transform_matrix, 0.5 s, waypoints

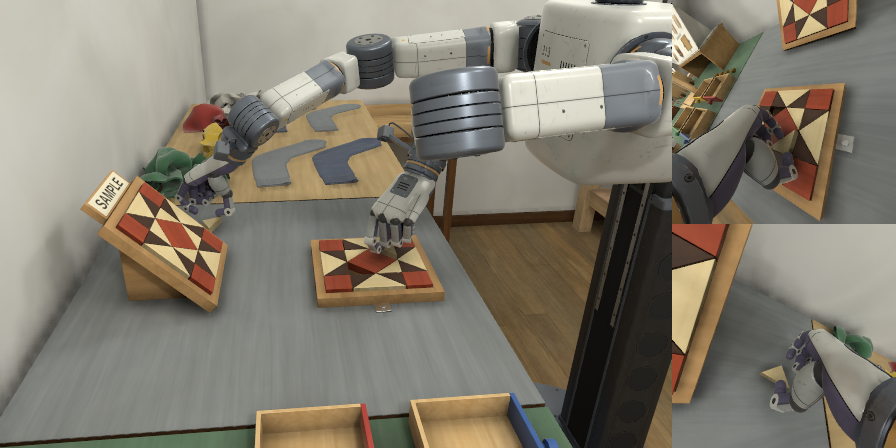R 747 -109 24, 0 0 -100, 94 -34 0, 22, tips 16 21 106, 16 74 108, 6 43 74, -10 40 66, -21 39 59. L 420 67 26, 2 -5 -100, -74 -68 1, 14, tips 18 -27 107, 17 -66 108, 6 -45 63, -10 -42 56, -22 -41 51. Camera 587 899 475, -8 -90 -43, -100 9 0
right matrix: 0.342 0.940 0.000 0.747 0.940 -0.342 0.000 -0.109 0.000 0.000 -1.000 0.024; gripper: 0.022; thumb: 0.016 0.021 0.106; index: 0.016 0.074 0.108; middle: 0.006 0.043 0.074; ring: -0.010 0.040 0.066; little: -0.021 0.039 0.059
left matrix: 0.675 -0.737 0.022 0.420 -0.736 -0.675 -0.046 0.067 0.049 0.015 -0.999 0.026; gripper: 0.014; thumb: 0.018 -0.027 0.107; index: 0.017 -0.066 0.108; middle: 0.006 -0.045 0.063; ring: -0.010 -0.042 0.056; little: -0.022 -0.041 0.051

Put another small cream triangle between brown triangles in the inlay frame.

right matrix: 0.342 0.940 0.000 0.747 0.940 -0.342 -0.001 -0.109 -0.001 0.000 -1.000 0.011; gripper: 0.019; thumb: 0.017 0.023 0.106; index: 0.017 0.069 0.107; middle: 0.006 0.043 0.073
left matrix: 0.675 -0.737 0.021 0.420 -0.736 -0.675 -0.047 0.067 0.049 0.017 -0.999 0.020; gripper: 0.000; thumb: 0.017 -0.032 0.104; index: 0.018 -0.058 0.105; middle: 0.006 -0.045 0.062; ring: -0.010 -0.043 0.056; little: -0.021 -0.042 0.052
